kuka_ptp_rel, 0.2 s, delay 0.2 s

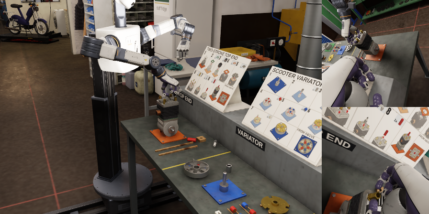R joints 118 64 -131 121 74 -37 30, 496 -230 216, -1 -1 -100, 83 56 -1, 11, tips 17 28 107, 18 66 108, 6 43 74, -10 40 65, -22 39 59. L joints 120 63 -112 125 124 -55 -34, 396 153 322, -1 0 -100, -7 100 0, 15, tips 17 -26 106, 17 -68 107, 7 -43 74, -10 -40 66, -22 -40 59. Torso joints 803. Base. Camera 1137 -1717 787, -40 84 -36, 91 42 -1

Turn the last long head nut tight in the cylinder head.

R: PTP_REL {A1 -8.89, A2 0.16, A3 11.03, A4 -5.15, A5 12.61, A6 -7.56, A7 -23.65}
R: GRIP(10.9)
L: PTP_REL {A1 0.11, A2 0.04, A3 0.06, A4 0.01, A5 0.10, A6 -0.11, A7 0.02}
L: GRIP(14.6)
SET_torso({t1 -0.8})
